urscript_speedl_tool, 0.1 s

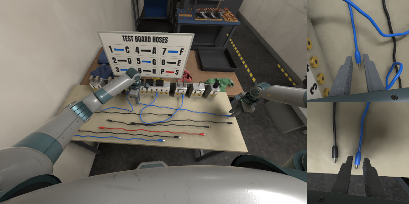R 557 718 380, 0 100 0, 16 0 99, 23. L -119 719 491, -1 100 -1, -15 -1 -99, 23. Base. Head -5 56. Camera 763, 0 83 56, 100 0 0

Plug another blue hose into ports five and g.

speedl(in_tool([-0.006, 0.004, 0.059, 0.00, 0.00, 0.00]), a=5) # right
rq_move(209) # right
speedl(in_tool([-0.004, -0.001, 0.057, 0.05, -0.03, 0.07]), a=5) # left
rq_move(209) # left
set_base([0.000, 0.000, 0.00])
set_head([0.00, 0.00])
